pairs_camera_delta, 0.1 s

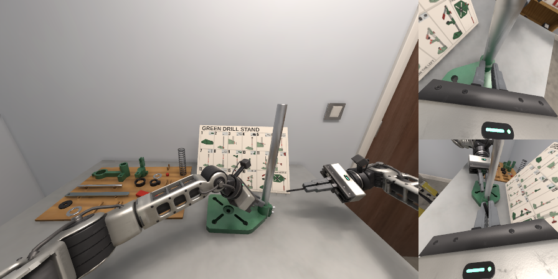R 328 158 462, -96 23 14, -6 -70 71, 4. L 169 211 480, 75 49 44, 29 34 -89, 15. Base. Head -5 21. Camera 448, 0 -93 -36

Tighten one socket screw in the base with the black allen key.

R: position x=-11 y=+2 z=+2 rotation rx=+0.7 ry=-0.1 rz=+0.1 grip=-4 | L: position x=+0 y=+0 z=+0 | base forward=+0 left=+0 turn_left=+0.0 | head pan=+0.1 tilt=+0.0
